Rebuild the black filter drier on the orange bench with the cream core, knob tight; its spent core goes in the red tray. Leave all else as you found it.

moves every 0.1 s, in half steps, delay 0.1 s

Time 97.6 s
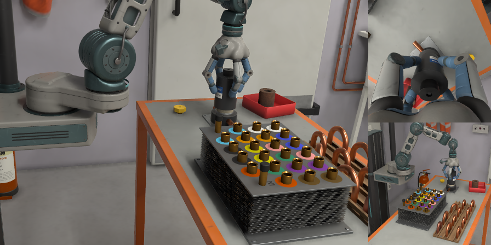C523 R537609578500600500466500594059t500460657i539500657m500539657r461500657e481516543

R498508500i467498485r533498485
R498502500i467498485r533498485
Ri467498485r533498485
Ri467497485r533497485
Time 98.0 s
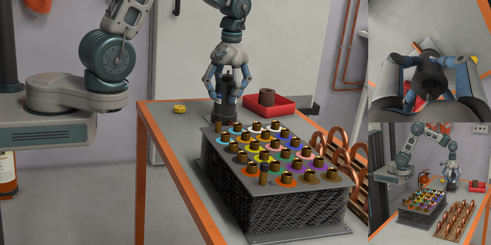C523 R537612578500600500466500594059t500460657i539500657m500539657r461500657e482516544

Ri467497485r533497485
Ri467497485r533497485
R500500500500502500500t500512496i483499494m500483494r517499494
R500500500500504500500t500499500i501500500m500499500r501500500
Rt500498500i502500500m500502500r498500500
Rt500496500i504500500m500504500r496500500
Rt500492500i509500500m500510500r491500500
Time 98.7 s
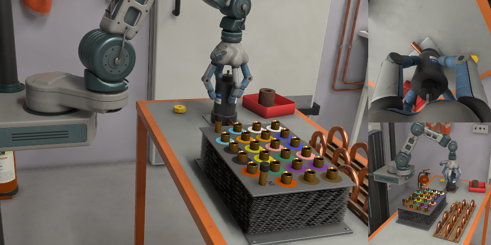C523 R537612578500600500468500595063t500458657i541500657m500540657r459500657e482516544

Rt500491500i510500500m500510500r491500500
Rt500494500i507500500m500507500r494500500
Rt500498500i503500500
R500494500t500501500i499500500m500499500r501500500
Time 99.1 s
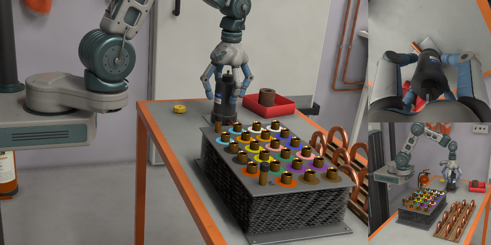C523 R537612578500600500468500595081t500450657i550500657m500550657r451500657e482516544

R500478500m500499500r501500500
R500456500
R500430500
R500412500
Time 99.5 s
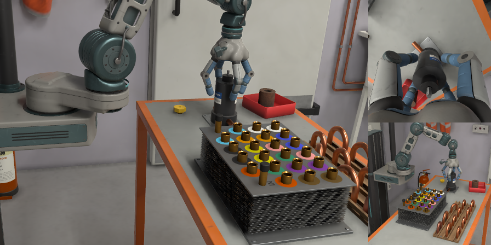C523 R537606578500600500468500595080t500451657i549500657m500549657r451500657e479515543

R498412500
R492424502
R474448514
R452478526
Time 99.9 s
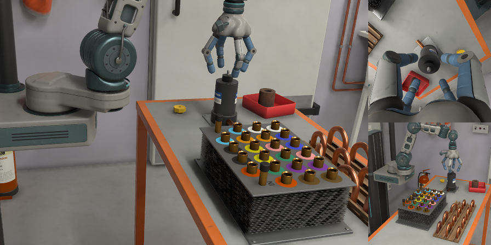C523 R536589579500600500468500595080t500451657i549500657m500549657r451500657e474512541

R434514534
R426542538500498500500
R426560536
R430566536
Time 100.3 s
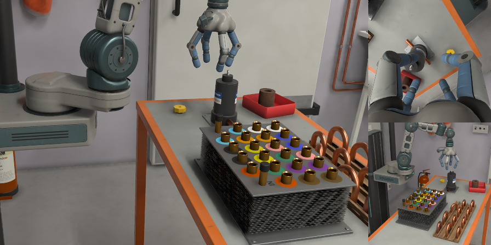C523 R524592585500600500467500595080t500451657i549500657m500549657r451500657e469511541

R434572532500498502500
R440576530e502506512
R450576524500498500500
R462572518
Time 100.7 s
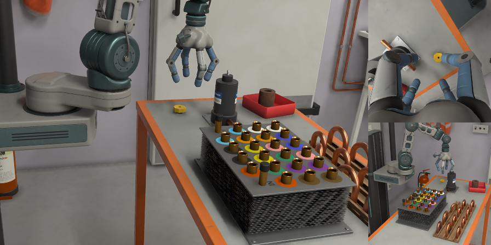C523 R509609592500600500466500594080t500451657i549500657m500549657r451500657e467511544

R474562514
R484550508502498502500
R492534502
R498522500500498500500
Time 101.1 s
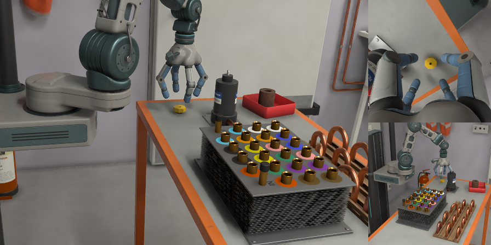C523 R504620595500600500465500594080t500451657i549500657m500549657r451500657e469512548

R500510502
hold
R500500500
hold
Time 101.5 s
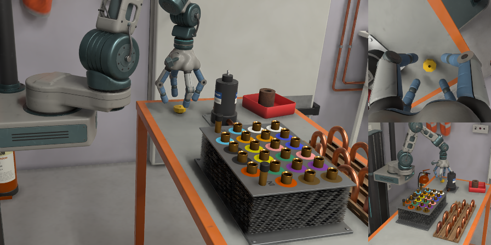C523 R504623595500600500465500594080t500451657i549500657m500549657r451500657e470513550

hold
R500506500500502500500t500502500i498500500m500498500r502500500
R500514500500504500500t500504500i495500500m500495500r505500500
R500520500500506500500t500505500
R500520500500506500500t500504500i495500500m500495500r505500500
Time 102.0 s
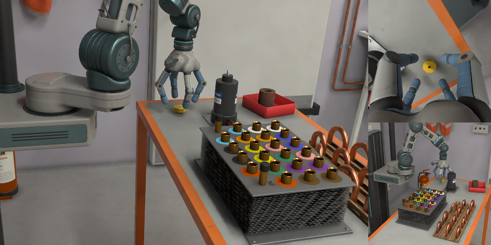C523 R504625595500600500466500594077t500452657i548500657m500548657r452500657e471513550

R500518500500504500500t500504500i495500500m500495500r505500500
R500514500500504500500t500504500i495500500m500495500r505500500
R500514500500504500500t500504500i495500500m500495500r505500500
R500512500500504500500t500504500i495500500m500495500r505500500
